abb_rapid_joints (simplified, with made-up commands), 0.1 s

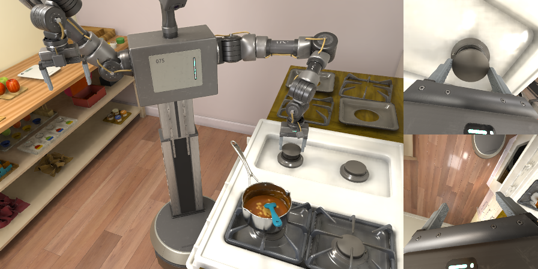R joints -3 146 30 111 -81 60 134, 358 -379 1511, 0 0 -100, 0 100 0, 110. L joints 102 67 -124 121 -68 -7 -64, 385 435 1070, 0 0 -100, -43 -90 0, 82. Torso joints 942. Base. Camera 1392 -150 1988, -79 15 -60, 23 97 -5
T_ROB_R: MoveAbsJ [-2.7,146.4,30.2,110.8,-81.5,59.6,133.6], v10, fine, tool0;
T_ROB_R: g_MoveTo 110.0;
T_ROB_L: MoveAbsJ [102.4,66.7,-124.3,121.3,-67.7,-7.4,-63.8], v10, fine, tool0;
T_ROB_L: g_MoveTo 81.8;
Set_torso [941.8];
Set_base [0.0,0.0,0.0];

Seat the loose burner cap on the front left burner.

T_ROB_R: MoveAbsJ [-2.7,146.5,30.3,110.9,-81.4,59.6,133.7], v10, fine, tool0;
T_ROB_L: MoveAbsJ [102.5,66.7,-124.3,121.3,-67.8,-7.3,-63.9], v10, fine, tool0;
T_ROB_L: g_MoveTo 71.9;
Set_base [0.2,0.0,0.0];
